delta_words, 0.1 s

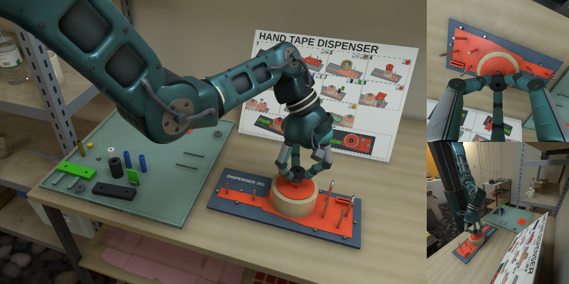R 179 503 520, 0 100 -1, -86 1 50, 27, tips 0 -22 152, 19 11 152, -18 11 152. Base. Camera 614, -1 63 78, 100 1 0

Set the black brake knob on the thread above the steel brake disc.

R down 6 tipaway 0 close 15t500512495i485489492m515492493 B500500500
